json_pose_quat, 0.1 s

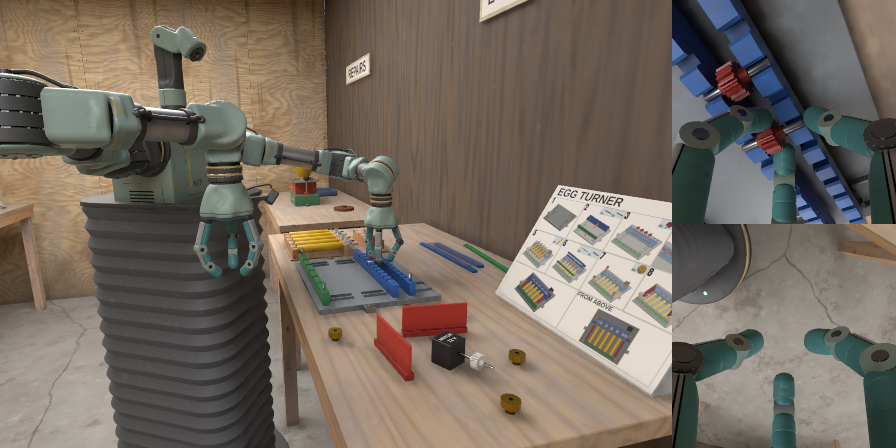R 340 -297 164, 0 0 -100, 43 -90 0, 37, tips 0 -26 146, 23 13 147, -23 13 147. L 516 189 48, 0 0 -100, 86 51 0, 27, tips 0 26 146, 18 -9 148, -17 -9 147. Base. Camera 728 -919 387, -29 93 -21, 96 29 -2
{"right": {"position": [0.340, -0.297, 0.164], "rotation": [0.002, 0.975, 0.221, 0.000], "gripper": 0.037, "thumb": [0.000, -0.026, 0.146], "index": [0.023, 0.013, 0.147], "middle": [-0.023, 0.013, 0.147]}, "left": {"position": [0.516, 0.189, 0.048], "rotation": [0.002, -0.493, -0.870, -0.001], "gripper": 0.027, "thumb": [0.000, 0.026, 0.146], "index": [0.018, -0.009, 0.148], "middle": [-0.017, -0.009, 0.147]}, "base": [0.000, 0.000, 0.000]}

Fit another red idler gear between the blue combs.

{"right": {"gripper": 0.036, "index": [0.022, 0.013, 0.147]}, "left": {"position": [0.516, 0.190, 0.042], "gripper": 0.012, "thumb": [0.000, 0.026, 0.147], "index": [0.009, -0.007, 0.145], "middle": [-0.008, -0.008, 0.143]}}
